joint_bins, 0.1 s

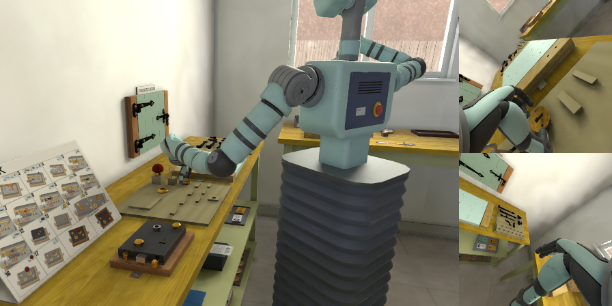R joints -13 98 41 114 122 -94 55, 367 -425 415, -1 0 -100, 100 0 -1, 81, tips 13 -10 103, 18 89 104, 3 90 105. L joints 15 35 -2 79 89 -83 -31, 461 338 10, 1 -1 -100, -64 77 -1, 31, tips 13 -10 91, 13 -69 91, 6 -37 62. Torso joints 391. Base. Camera -632 953 478, 77 -59 -27, -60 -80 2

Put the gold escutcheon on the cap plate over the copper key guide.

128 128 128 128 128 128 128 255 128 128 128 128 128 128 128 128 128 128 128 128 127 128 129 127 97 128 128 128 128 128 128 128 128 128 128 128 128 128
